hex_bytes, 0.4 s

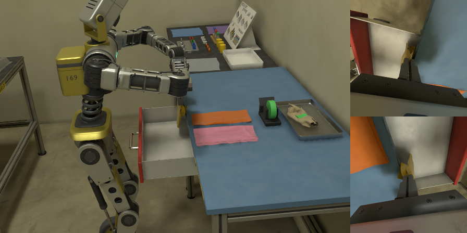R -20 781 1736, -2 98 19, -100 0 -7, 2. L -26 782 1822, 0 99 -11, 100 0 7, 4. Base. Camera 1713, -3 44 90, 100 6 0

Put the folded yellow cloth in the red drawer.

82B80F8DF800800800FFF8167F28E6800800800FE6800800800
